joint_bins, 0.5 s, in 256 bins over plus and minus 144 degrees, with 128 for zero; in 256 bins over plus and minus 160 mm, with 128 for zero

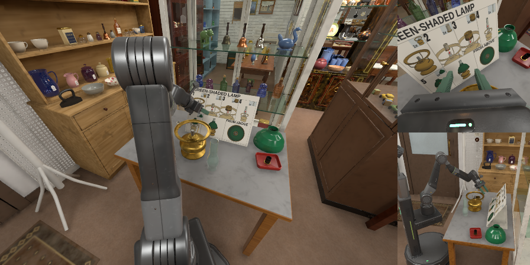R joints 15 32 91 -64 46 -79, 580 -315 220, 23 -72 -65, -95 -30 0, 52. Torso joints 330. Camera -88 -32 643, 73 -28 -62, -36 -93 0

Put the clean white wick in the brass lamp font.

120 137 119 127 129 130 120 128
